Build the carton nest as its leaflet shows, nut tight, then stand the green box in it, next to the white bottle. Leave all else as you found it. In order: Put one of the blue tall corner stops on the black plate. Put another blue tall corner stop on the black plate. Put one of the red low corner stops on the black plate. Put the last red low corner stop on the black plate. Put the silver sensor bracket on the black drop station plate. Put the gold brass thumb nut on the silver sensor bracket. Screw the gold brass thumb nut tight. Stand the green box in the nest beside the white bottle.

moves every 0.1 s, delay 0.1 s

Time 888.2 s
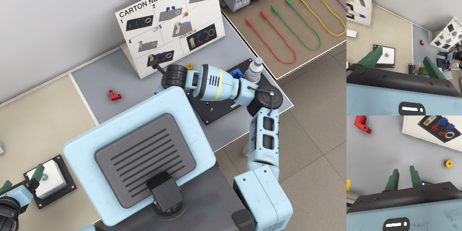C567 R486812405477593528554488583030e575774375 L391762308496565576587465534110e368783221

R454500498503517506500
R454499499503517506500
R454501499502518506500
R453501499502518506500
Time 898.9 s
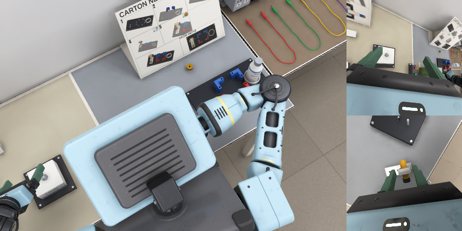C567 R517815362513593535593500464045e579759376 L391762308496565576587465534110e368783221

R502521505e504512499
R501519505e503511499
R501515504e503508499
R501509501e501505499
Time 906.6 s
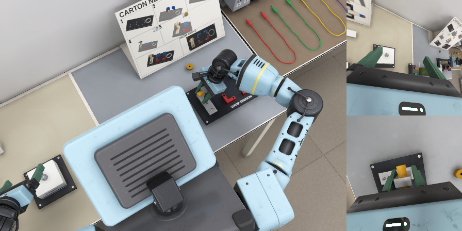C567 R526824402468593480448500585039e604764365 L391762308496565576587465534110e368783221

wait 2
R502488502
R505476503
R507468504
R506467505500501499500
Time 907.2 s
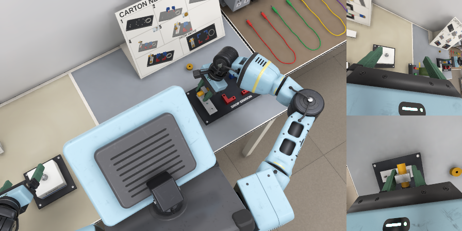C567 R527819402468593480448500585039e605762365 L391762308496565576587465534110e368783221

R503471511500506498500
R498478516500510496500
R494488520500514494500
R492496522501516493500
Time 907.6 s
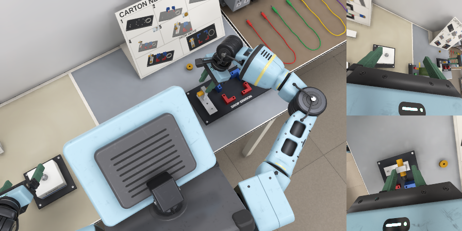C567 R529808406469594482453501588039e603758366 L391762308496565576587465534110e368783221

R492500522501517493500
R492501522500517493503e479491510
R492502522500517493500
R492502522501517493500
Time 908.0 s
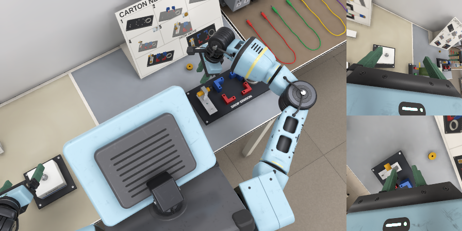C567 R525806416477597490479505598042e595755370 L391762308496565576587465534110e368783221

R492504521501517493500
R492504521501516493500
R492505521501516493500
R492505521501517493500
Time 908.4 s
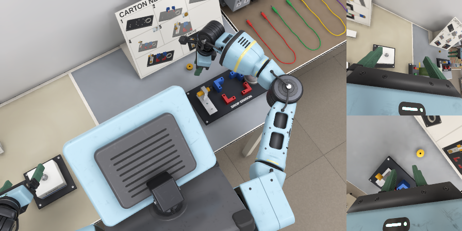C567 R521807426485599496504505600042e584753374 L391762308496565576587465534110e368783221

R492507521500517493500
R492508521500517493500
R493511519501515494500
R494514516501512495500
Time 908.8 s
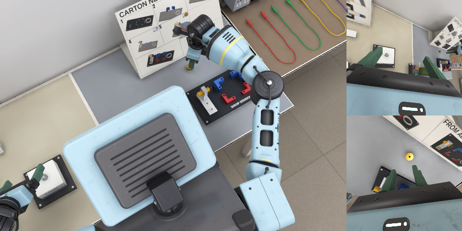C567 R518810435495600499530503595042e570754377 L391762308496565576587465534110e368783221

R496517510501507497500
R498516504501503499500
R501510500
R501503500500500500500
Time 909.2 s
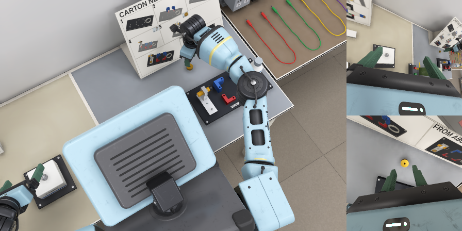C567 R516817439500600500542500591042e562757377 L391762308496565576587465534110e368783221

R500500500
hold
hold
hold
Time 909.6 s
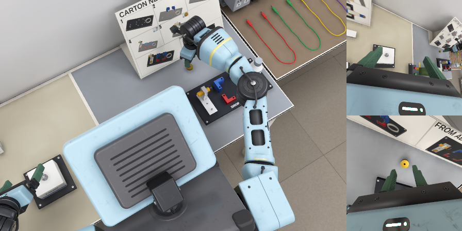C567 R516817439500600500542500591042e562757377 L391762308496565576587465534110e368783221

R500510500
R500520500
R501525500
R501523501
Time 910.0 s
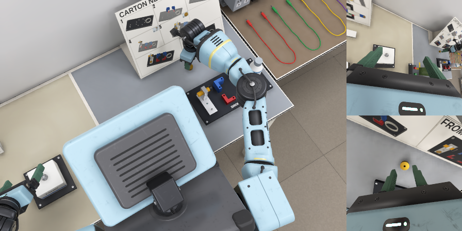C567 R516823439500600500542500591042e562759377 L391762308496565576587465534110e368783221

R500520500
R499516500
R499509500
R500503500
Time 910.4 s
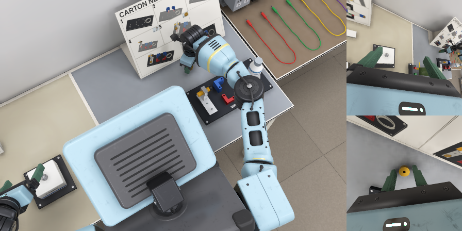C567 R516831439500600500541500591042e561764377 L391762308496565576587465534110e368783221

hold
R500500500500500500460
R500500500500500500460
R500500500500500500461
hold
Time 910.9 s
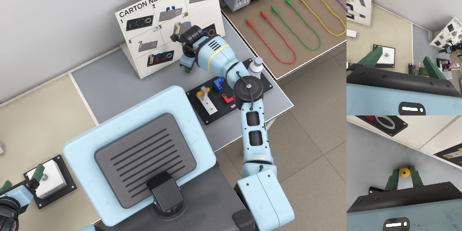C567 R516831439500600500541500591026e560764377 L391762308496565576587465534110e368783221

hold
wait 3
R501486499
R503471496
R508461486500498500500
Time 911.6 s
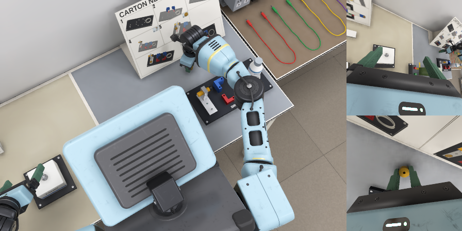C567 R516829439500600500542500591025e561763377 L391762308496565576587465534110e368783221

R516459475500497500500
R523461468500497500500
R527465464499497500500
R529470462499497500500
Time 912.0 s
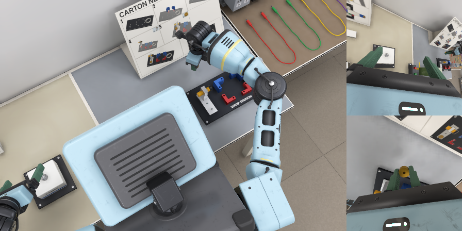C567 R521814432500600501539499592025e578754376 L391762308496565576587464534110e368783221

R530475459499497500500
R529485455499497500500
R525496453499497500500
R516512453499497500500
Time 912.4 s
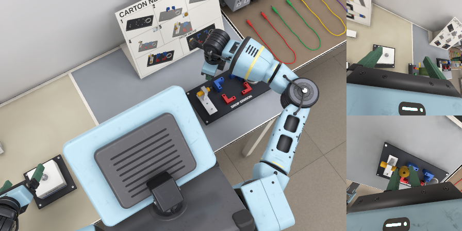C567 R535802413500600501534499594025e598750368 L391762308496565576587464534110e368783221

R506526455
R497535462499499499500
R491537472499499500500
R493531485
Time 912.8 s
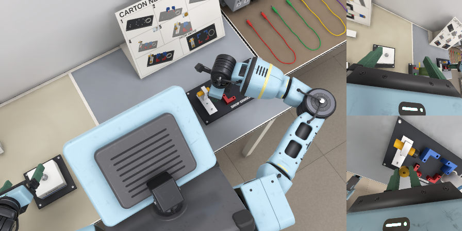C567 R539809396500600501532499595025e609754362 L391762308496565576587464534110e368783221

R497522494
R499512498
hold
hold
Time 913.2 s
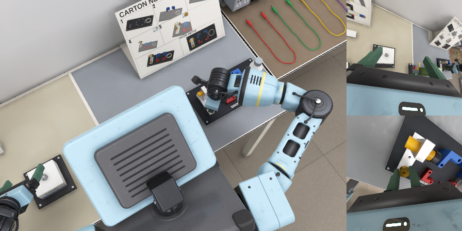C567 R537821390500600500531500595025e609758362 L391762308496565576587465534110e368783221

hold
hold
R501502501500500499500
R501505500499500499500
R501506500
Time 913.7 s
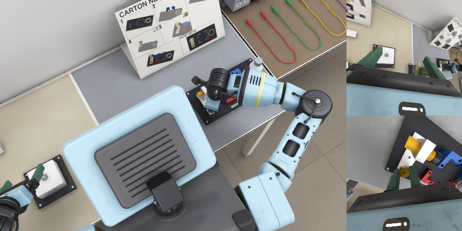C567 R537822390501600500531500595025e609758362 L391762308496565576587465534110e368783221

R500506500
R500507500
R500508500500503500500
R500505500500521500500
